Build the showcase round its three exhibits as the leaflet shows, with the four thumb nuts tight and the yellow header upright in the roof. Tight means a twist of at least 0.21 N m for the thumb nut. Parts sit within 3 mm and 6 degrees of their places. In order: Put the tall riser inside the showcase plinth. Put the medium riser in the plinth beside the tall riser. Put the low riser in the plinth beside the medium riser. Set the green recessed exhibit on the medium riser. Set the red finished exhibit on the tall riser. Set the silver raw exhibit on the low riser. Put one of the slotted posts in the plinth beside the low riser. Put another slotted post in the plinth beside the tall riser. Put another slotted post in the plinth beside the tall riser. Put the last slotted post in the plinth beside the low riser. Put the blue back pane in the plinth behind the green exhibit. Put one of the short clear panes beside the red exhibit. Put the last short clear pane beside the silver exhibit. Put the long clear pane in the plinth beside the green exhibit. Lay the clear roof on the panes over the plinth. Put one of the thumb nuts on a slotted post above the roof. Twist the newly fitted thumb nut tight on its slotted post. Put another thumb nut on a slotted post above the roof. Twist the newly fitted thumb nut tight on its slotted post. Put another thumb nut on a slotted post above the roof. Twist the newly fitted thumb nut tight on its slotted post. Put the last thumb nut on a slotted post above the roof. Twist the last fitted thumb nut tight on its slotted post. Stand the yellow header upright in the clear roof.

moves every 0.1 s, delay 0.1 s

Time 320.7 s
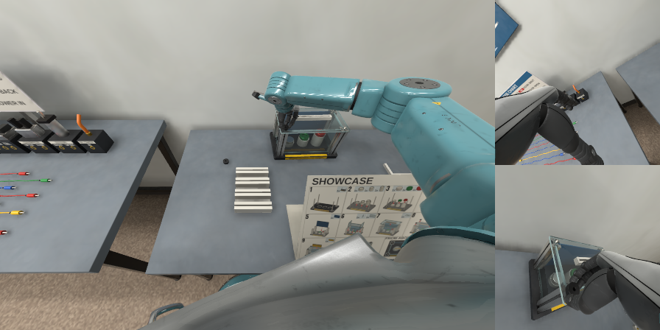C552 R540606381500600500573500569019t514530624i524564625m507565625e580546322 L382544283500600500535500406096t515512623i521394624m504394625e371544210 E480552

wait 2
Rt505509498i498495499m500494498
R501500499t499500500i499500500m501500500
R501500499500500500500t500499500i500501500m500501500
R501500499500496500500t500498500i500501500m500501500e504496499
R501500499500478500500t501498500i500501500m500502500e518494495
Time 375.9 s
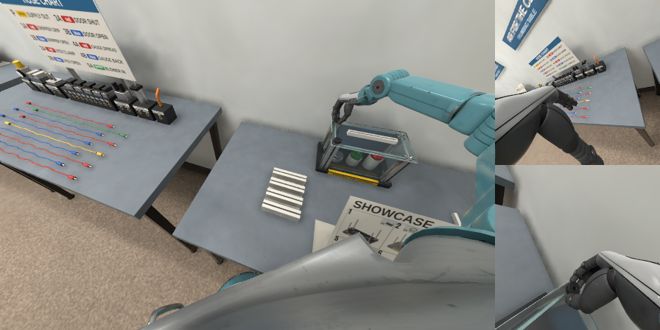C552 R597606394500600500496500600020t515530624i524565625m507565625e615545301 L382544283500600500535500406096t515512623i521394624m504394625e371544210 E480552

R500500500500549500500
R500500501500551500500
R500500501500551500500
R500500501500550500500
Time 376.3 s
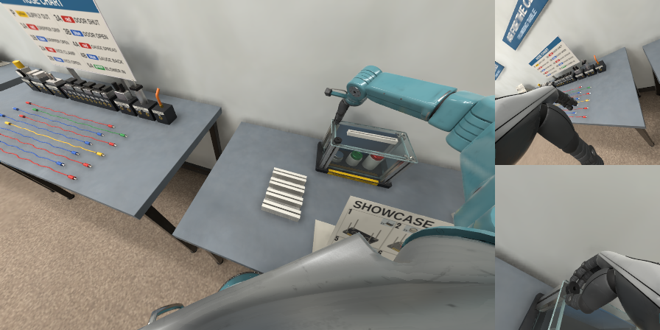C552 R597606394500600500567500574020t515530624i524565625m507565625e605547309 L382544283500600500535500406096t515512623i521394624m504394625e371544210 E480552

R500500501500548499500
R500499501500545499500
R500499500500538500500t504516495m499493498
R500500500500522500500
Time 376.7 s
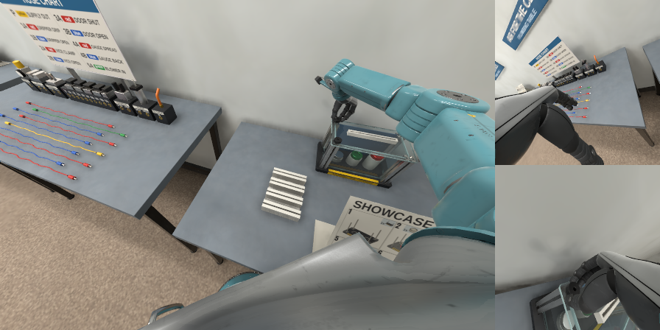C552 R597606394500600500599500517020t514530624i524564625m507564625e586549319 L382544283500600500535500406096t515512623i521394624m504394625e371544210 E480552

Rt504515495i499493498m499494498
Rt503511497i499495499m500496499
hold
Rt502510498i499496499m500497499
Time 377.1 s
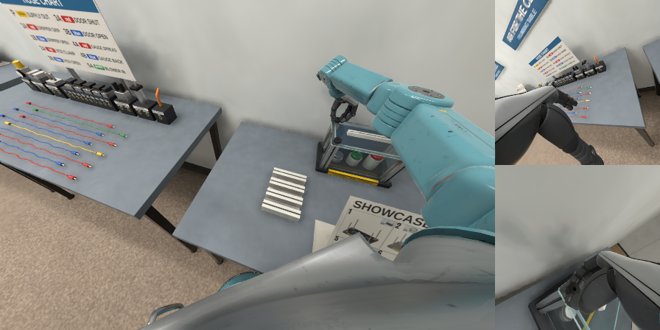C552 R597606394500600500600500505020t515529624i524565626m506564625e583549321 L382544283500600500534500406096t515512623i521394624m504394625e371544210 E480552

Rt501505499i500498499m500498499
R501500500500498500500t500499500i500499500m500500499
R501500500500486500500i500501500m500501500
R500500500500470500500t500499500i500502500m500502500
R500500499500459501500t500499500i500503500m500503500
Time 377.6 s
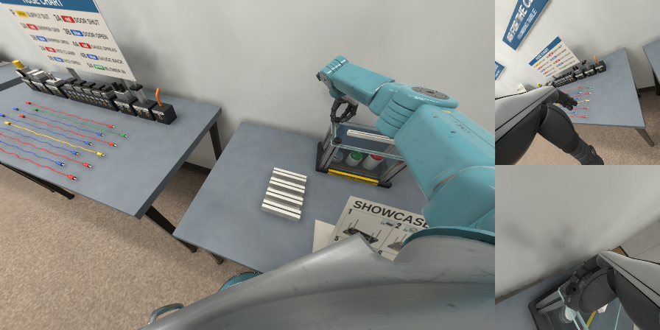C552 R597606394501600500598499518023t515527625i524566626m506565625e592549317 L382544283500600500535500406096t515512623i521394624m504394625e371544210 E480552

R500500499499453501500t500497500i500504500m500504500
R500500499499450500500t500494500i500506500m500505500e542491471
R500500499500449500500i500504500
R500501499500450501500t500497500
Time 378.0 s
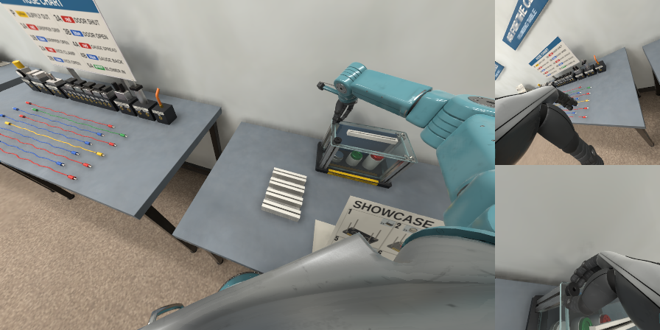C552 R597606394501600500565500576033t515523625i524571626m506570625e609547306 L382544283500600500534500406096t515512623i521394624m504394625e371544210 E480552

R501500500500452501500m501501500
R501500500500454501500
R500499500500458501500
R500500501501461501500
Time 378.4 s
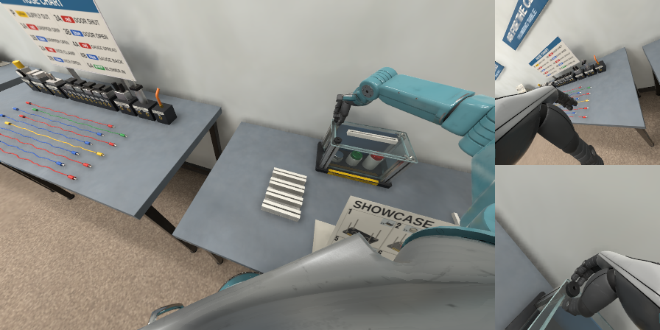C552 R597606394501600499511501599036t515521625i524572626m507572625e614546301 L382544283500600500534500406096t515512623i521394624m504394625e371544210 E480552

R501500501501462501500
R501500501500461501500
R501500501500461500500
R499500500500471500500
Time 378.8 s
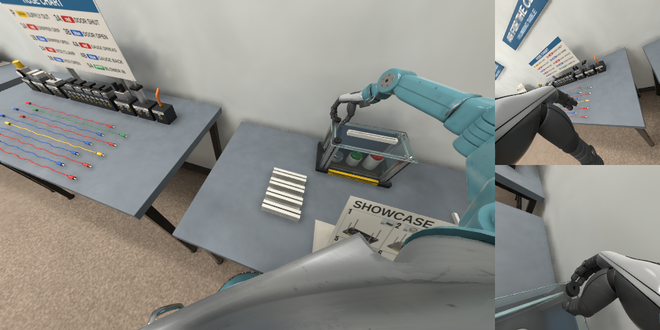C552 R597606394500600500457500590036t515521625i524572626m507572625e612548303 L382544283500600500535500406096t515512623i521394624m504394625e371544210 E480552

hold
R500500500500497500500
hold
hold
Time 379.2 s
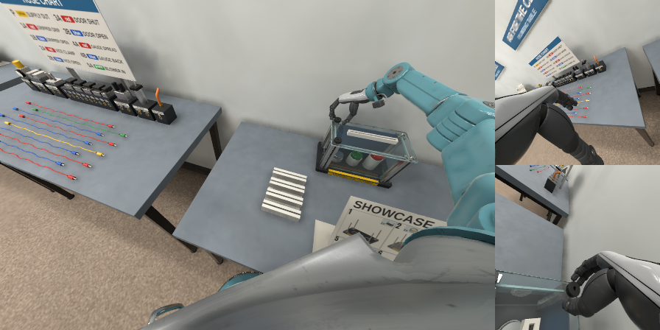C552 R597606394500600500435500576036t515521625i524572626m507572625e606550308 L382544283500600500535500406096t515512623i521394624m504394625e371544210 E480552

Rt500505500i500495500m500496500
Rt500506500i500494500m500495500
Ri500494500
R500500500500501500500t500505500i500494500m500495500
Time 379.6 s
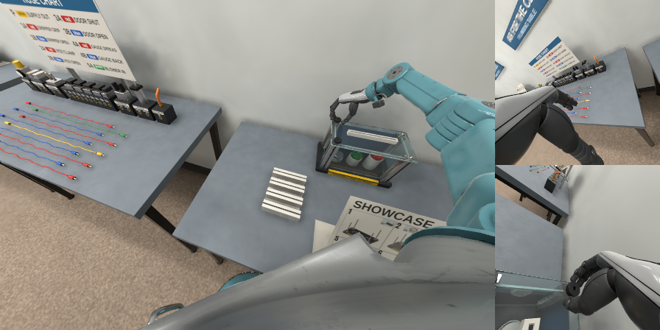C552 R597606394500600500435500576026t515526625i524567626m507568625e606550308 L382544283500600500534500406096t515512623i521394624m504394625e371544210 E480552

Rt500505500i500498500m500495500
R500500500500502500500t500501500i500498499m499500500
R500500500500504499500t500507498i499495498m499498498
R500500499500508499500t501514495i499491497m499494497
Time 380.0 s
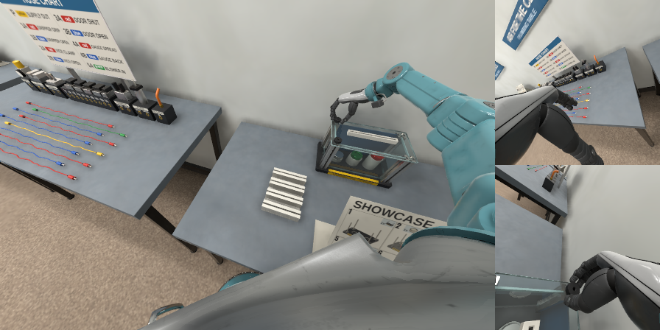C552 R597606394500600500437500578023t515528625i524566626m506566626e606550308 L382544283500600500535500406096t515512623i521394624m504394625e371544210 E480552

R501500499500519500500t502518494i498490497m500492497
R500500500500531500500e519489484
R500499500500537500500i498489497m500493498
R500499500501537501500
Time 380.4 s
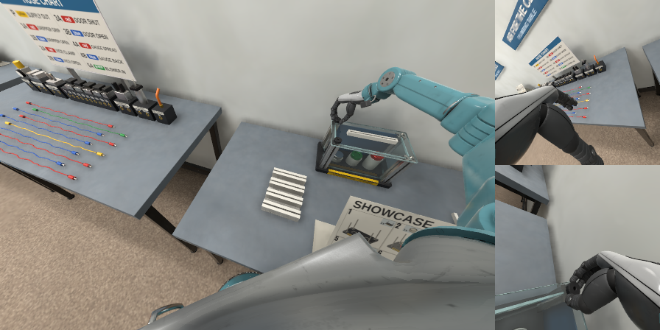C552 R597606394501600499465501594020t515530624i524565625m506565624e612548303 L382544283500600500535500406096t515512623i521394624m504394625e371544210 E480552

R500500500501537501500
R500500500500541500500
R500500500500546500500
R500499500500550500500
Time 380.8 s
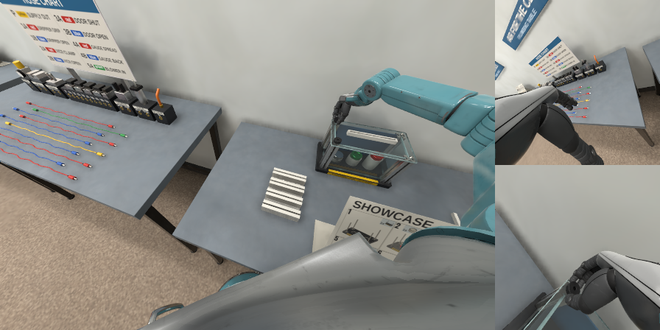C552 R597606394500600500521500598019t515530624i524564625m506565625e614545301 L382544283500600500535500406096t515512623i521394624m504394625e371544210 E480552

R500499501500551500500
R500499501500551500500
R500499501500550500500
R500499500500547500500
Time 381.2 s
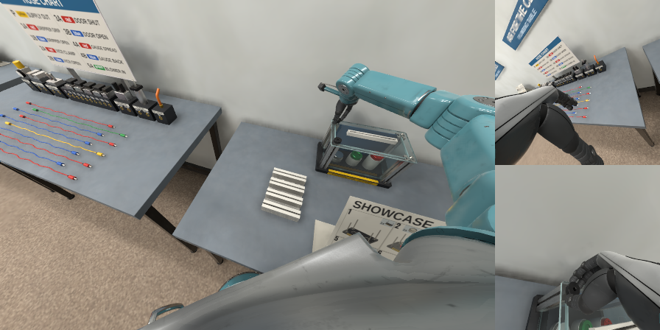C552 R597606394499600500580501559020t515529624i524564625m506564625e605548309 L382544283500600500535500406096t515512623i521394624m504394625e371544210 E480552

R500499500500544499500
R500499500500536499500
R500499500500520499500
hold
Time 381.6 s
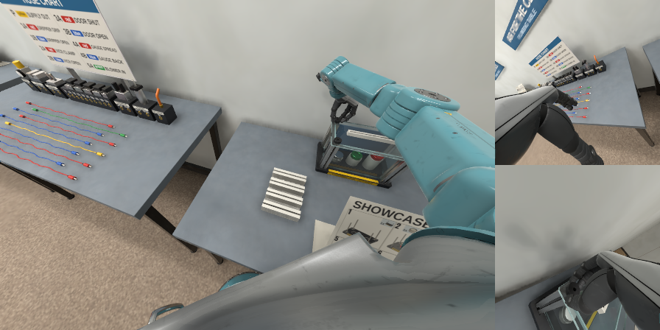C552 R597606394500600500600500506019t514529624i524563625m506564625e586550320 L382544283500600500535500406096t515512623i521394624m504394625e371544210 E480552

hold
R500499500500500500500
hold
hold
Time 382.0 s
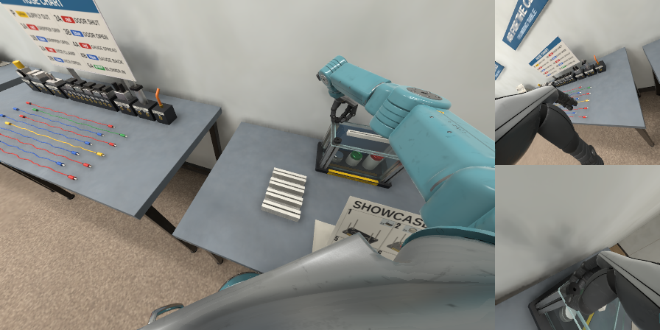C552 R597606394500600500600500504019t514529624i524563625m506564625e582550321 L382544283500600500534500406096t515512623i521394624m504394625e371544210 E480552

Rt504518495
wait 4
R500499500500499500500t503511497i499494498m500496498
R500499500500495500500t500502500i500499500m500499500
R500499500500481500500t500499500i500501500m500501500
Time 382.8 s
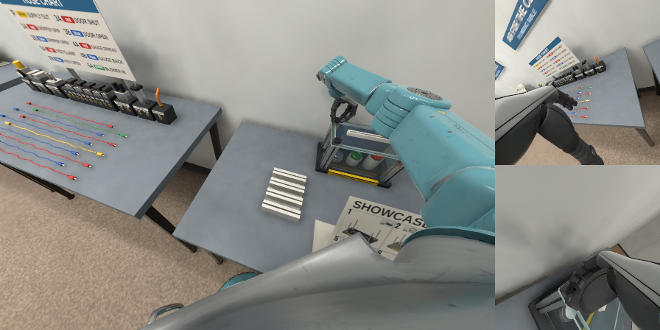C552 R597606394500600500600500506020t514529624i524564625m506564625e583550321 L382544283500600500535500406096t515512623i521394624m504394625e371544210 E480552

R500499500500467500500t500499500i500501500m500501500
R500499499500457501500t500498500i500502500m500502500
R500500499500452501500t500498500i500503500m500503500
R500500499500450501500t500494500i500507500m500506500e542491470
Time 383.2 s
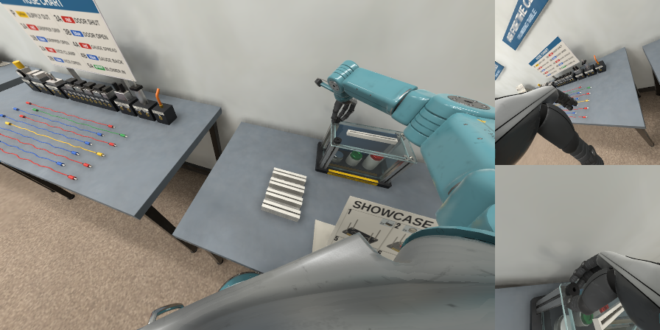C552 R597606394500600500580500560026t515526624i525566626m506567625e602550311 L382544283500600500534500406096t515512623i521394624m504394625e371544210 E480552

R500500499500449500500t500495500i499506500
R501500499500450500500
R501500499500451501500
R501499500500454501500t501500500
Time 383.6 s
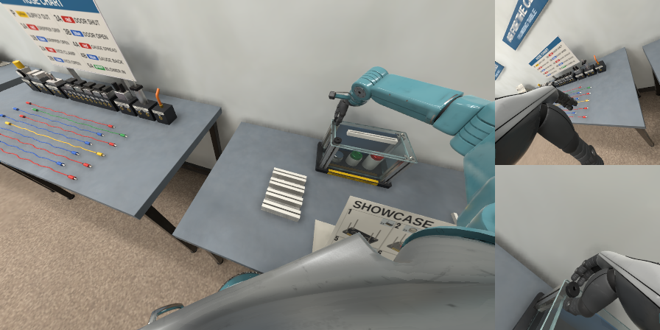C552 R597606394501600500529500596035t514521624i524572626m506572625e612547303 L382544283500600500534500406096t515512623i521394624m504394625e371544210 E480552

R501500501500458501500
R501500501500461501500
R501500501500462501500
R501500501500461500500
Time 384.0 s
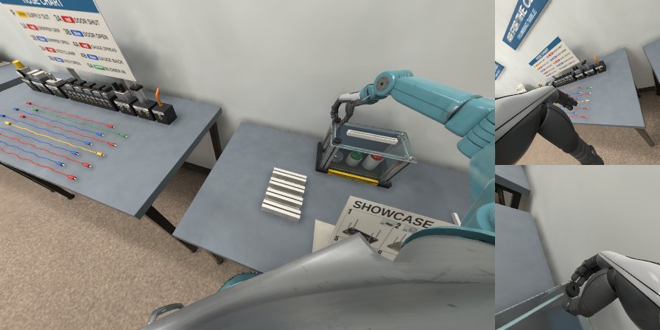C552 R597606394500600499470501596036t515521624i524572626m506572625e614547301 L382544283500600500535500406096t515512623i521394624m504394625e371544210 E480552

R500500501501464500500
R499500500501477500500
hold
hold
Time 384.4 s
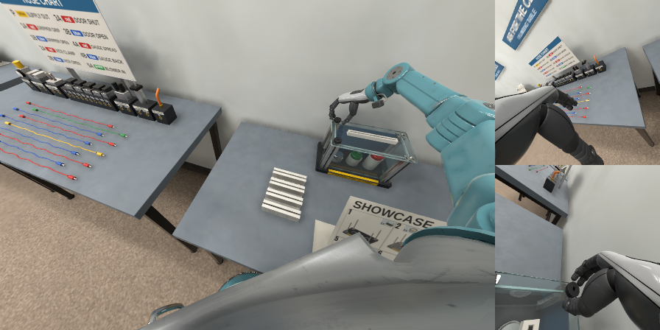C552 R597606394500600500435500576036t515522624i524572626m506572625e606550307 L382544283500600500535500406096t515512623i521394624m504394625e371544210 E480552

hold
hold
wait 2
R500501500
hold
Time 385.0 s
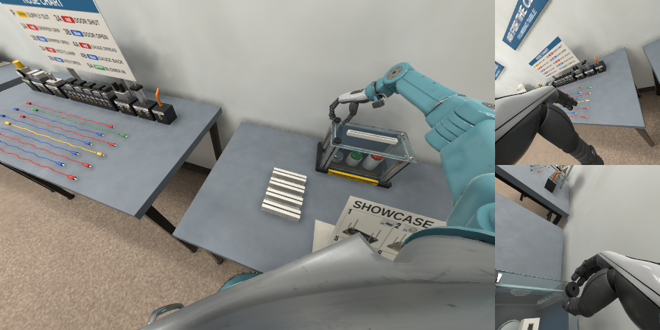C552 R597606394500600500435500576036t515522624i524572626m506572625e606550308 L382544283500600500534500406096t515512623i521394624m504394625e371544210 E480552

hold
hold
Rt500504500i500496500m500497500
Rt500505500i500494500m500492500
R499500500500501500500t500505500m500496500
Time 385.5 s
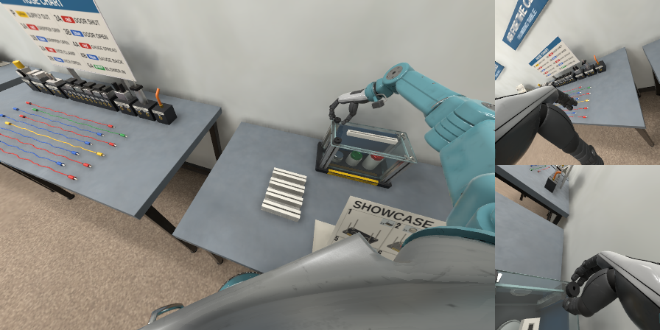C552 R597606394500600500435500576032t515523624i524570626m506571625e606550308 L382544283500600500535500406096t515512623i521394624m504394625e371544210 E480552

Rt500505500i500494500m500496500
R500500499500501500500t500504500i500495500m500496500
R501500500500501500500t500504500
R501501500500504500500t500505499i500497499m500498499
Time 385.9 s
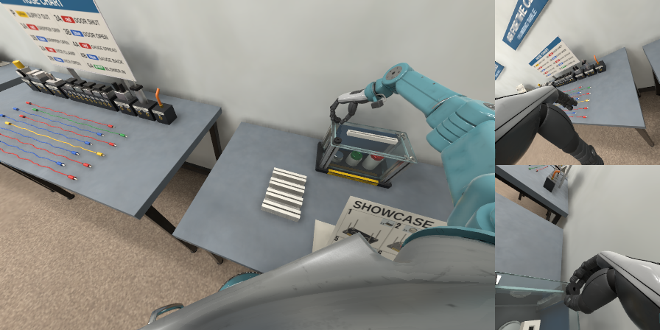C552 R597606394500600500436500577022t515528625i524565626m506566626e606550307 L382544283500600500535500406096t515512623i521394624m504394625e371544210 E480552

R501501499500508500500t501512496i499493497m500495497
R501500499500519500500t501517495i499492497m500494497
R500500500500531500500i498491497m500493497e520489483
R500500500500537500500t502515495
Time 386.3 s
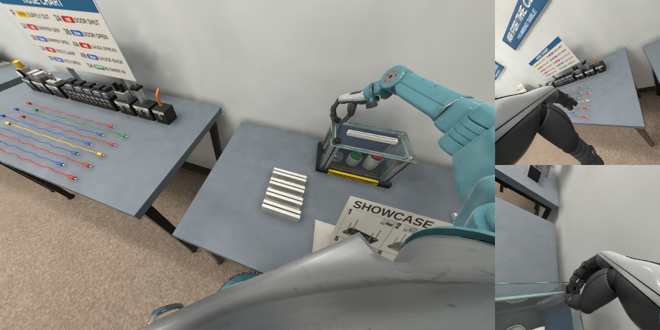C552 R597606394501600500458501591020t515530624i524565625m506565625e612548303 L382544283500600500534500406096t515512623i521394624m504394625e371544210 E480552

R500500500500538501500
R500500500501538501500
R500500500500540500500
R500500500500544500500
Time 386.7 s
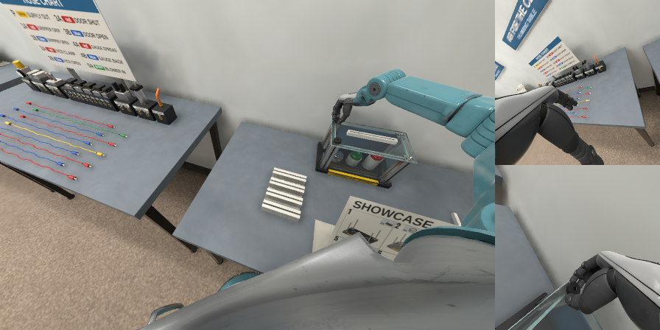C552 R597607394500600500512500599020t515530624i524565625m506565625e614546301 L382544283500600500535500406096t515512623i521394624m504394625e371544210 E480552

R500500500500548500500
R500499500500550500500
R500499500500550500500
R500500501500550500500e462503528
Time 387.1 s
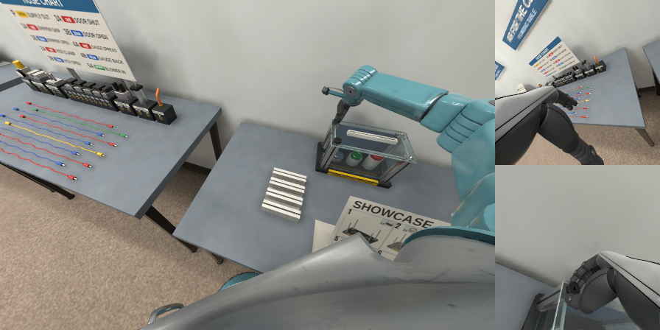C552 R597606394499600500573501568020t515530624i524565625m506565625e605549309 L382544283500600500535500406096t515512623i521394624m504394625e371544210 E480552

R500500500500548499500
R500499500500545499500
R500499500500537499500
R500499499500521499500
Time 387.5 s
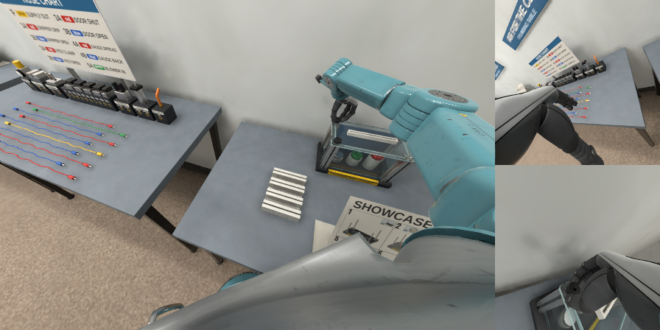C552 R597606394499600500599501516020t515530624i524564625m506565624e591549317 L382544283500600500535500406096t515512623i521394624m504394625e371544210 E480552

R500499499500507500500
R500499499500501500500
hold
Rt502514496i499492498
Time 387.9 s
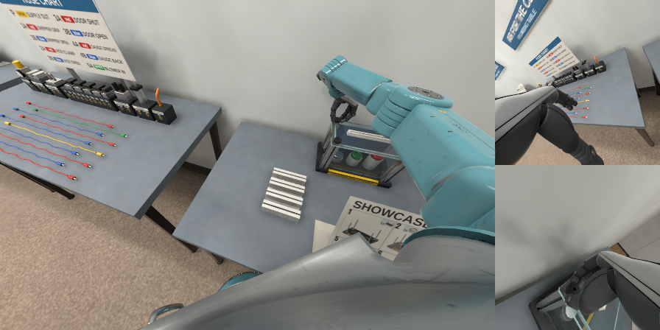C552 R596606394500600500600500504020t515530624i524564625m506565624e583550321 L382544283500600500534500406096t515512623i521394624m504394625e371544210 E480552

Rt501506498i499496499m500497499
R500500500500497500500t500499500i499500500m500501500
R500500500500485500500i500501500
R500500500500470500500t500499500i500502500m500502500
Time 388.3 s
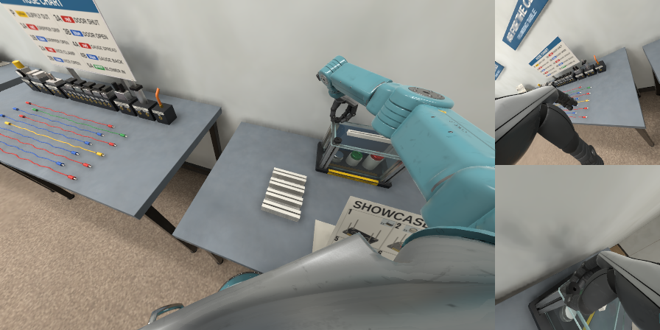C552 R597606394501600500599499512023t516528624i524566625m506566625e586550319 L382544283500600500535500406096t515512623i521394624m504394625e371544210 E480552

R501500499500459501500t500498500i500502500m500502500
R501500499500453501500t499496500i500504500m500504500e548493473
R500500499500449500500t499494500i500505500m500505500
R500500499500448501500
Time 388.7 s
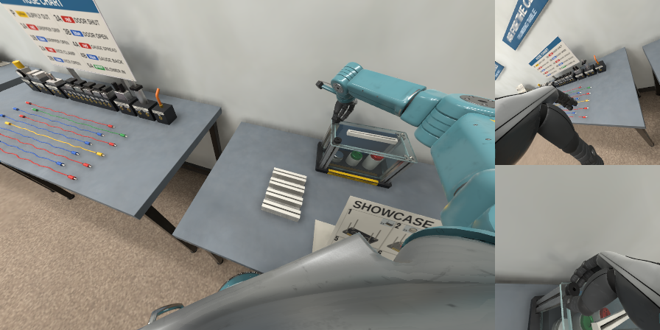C552 R597606394501600500572499569031t515524624i524570625m506570625e605548309 L382544283500600500534500406096t515512623i521394624m504394625e371544210 E480552

R500500499499449501500
R501499500500452501500
R500499500501454501500m500500501
R501500500501458501500
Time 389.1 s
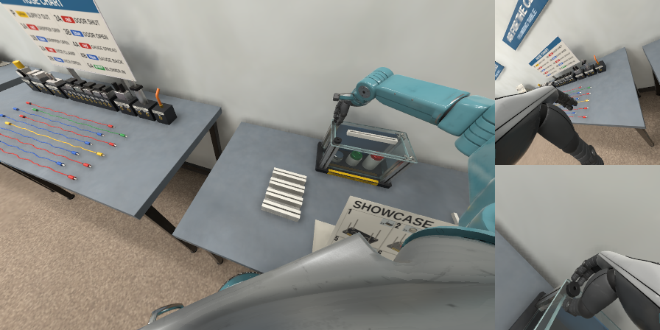C552 R597606394500600499519501598036t515521624i524572625m506572625e613546302 L382544283500600500535500406096t515512623i521394624m504394625e371544210 E480552

R501500501501461501500
R501500501500462500500
R501499501500461500500
R501500501500461500500
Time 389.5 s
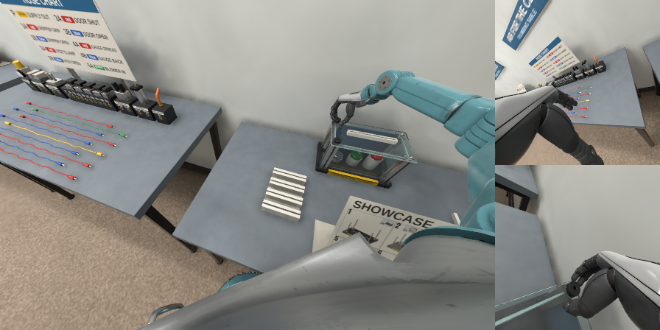C552 R597606394500600499463501593036t515521624i524572625m506572626e614547301 L382544283500600500535500406096t515512623i521394624m504394625e371544210 E480552

R499500501501471501500
hold
R500500500500497499500
hold
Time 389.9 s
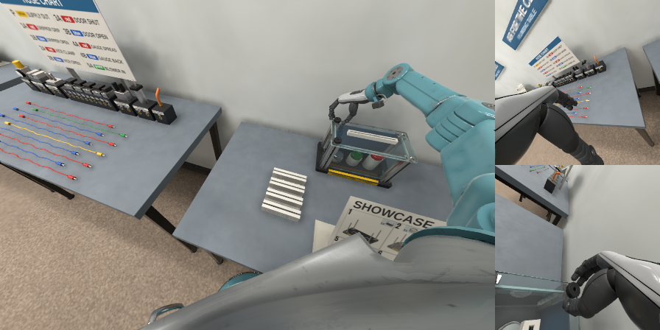C552 R597606394499600500435500576036t515521624i524572625m506572626e606550308 L382544283500600500535500406096t515512623i521394624m504394625e371544210 E480552

hold
R501500500t500503501i500496500m500495500
Rt500509501i500495500m500494500
R501500500500501500500t500510500i500495500m500494500
R500500500t500506500i500495500m500494500
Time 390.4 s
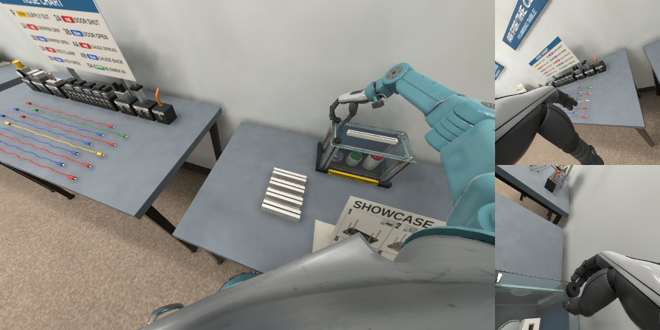C552 R597606394500600500435500576030t515524625i524569626m506568626e606550308 L382544283500600500534500406096t515512623i521394624m504394625e371544210 E480552

R500500500500501500500t500501500i500497500m500499500
R500500500500501500500t501507498i500497499m500496498
R501501499500503500500t501514496i499494498m500494497
R501500499500508500500t502518494i499492497m500491496
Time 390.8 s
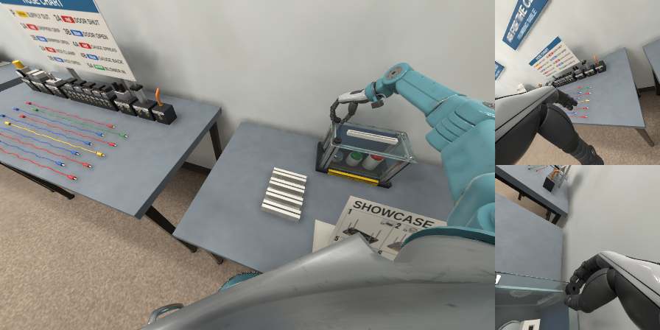C552 R597606394500600500437500577022t515529625i524566625m506566626e607550307 L382544283500600500535500406096t515512623i521394624m504394625e371544210 E480552

R500500500500520500500e517492487
R500500500500531500500t502517494i498491497m500490496
R500499499501537500500i498491498
R500499500501538501500t502517495
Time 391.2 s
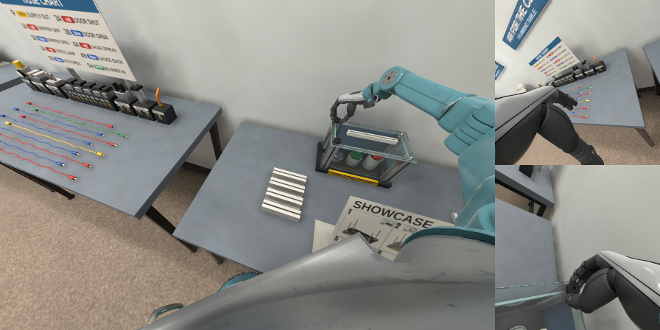C552 R597607394501600499458501591020t515531624i524566625m507565625e612548303 L382544283500600500535500406096t515512623i521394624m504394625e371544210 E480552

R500499500500537501500
R499500500500540500500
R499500500500545500500
R500500500500548500500
